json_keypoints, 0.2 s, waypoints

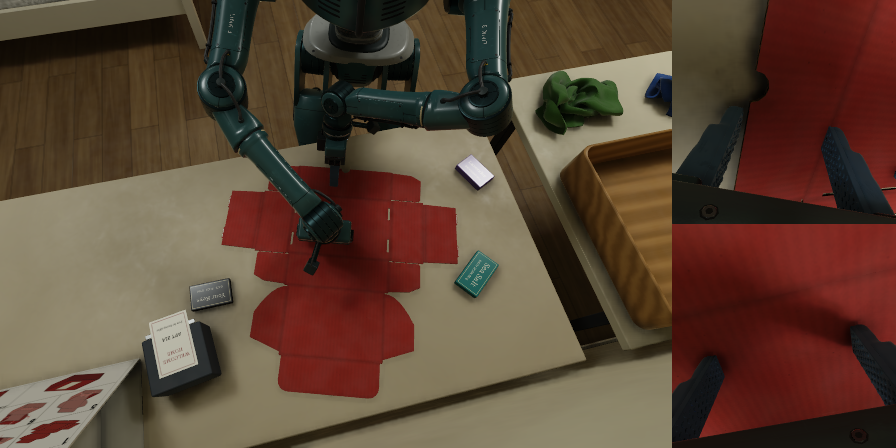R 505 -39 17, -22 0 -98, 0 -100 0, 95. L 334 -31 29, 31 0 -95, 95 0 31, 60. Base. Camera 831 0 896, -38 -2 -92, -8 100 1
{"right": {"points": [531.7, -38.4, 133.6, 505.1, 18.8, 16.5, 505.4, -95.8, 16.5]}, "left": {"points": [296.2, -31.1, 143.5, 371.4, -31.3, 41.9, 295.8, -31.6, 17.1]}, "base": [0.0, 0.0, 0.000]}

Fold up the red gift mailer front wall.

{"right": {"points": [529.3, -39.2, 120.3, 500.9, 17.9, 3.5, 500.8, -97.1, 3.9]}, "left": {"points": [299.3, -30.9, 156.2, 384.0, -31.3, 64.4, 321.7, -31.6, 33.3]}, "base": [-0.2, 0.0, 0.000]}
